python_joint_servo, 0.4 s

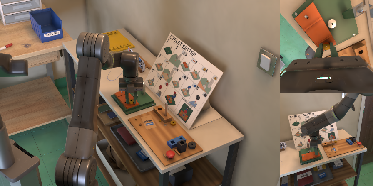R joints -27 46 73 0 61 166, 596 196 48, 0 0 -100, 65 -76 0, 23. Torso joints 425. Base. Camera -493 -709 1136, 63 50 -59, 62 -79 0
arm.servo_j([-0.465, 0.800, 1.277, 0.001, 1.061, 2.903])
arm.gripper.move(0.023)
torso.move(0.425)
base.move(0.000, 0.000, 0.000)

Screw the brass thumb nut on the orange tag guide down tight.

arm.servo_j([-0.465, 0.799, 1.280, 0.000, 1.060, 2.912])
arm.gripper.move(0.038)
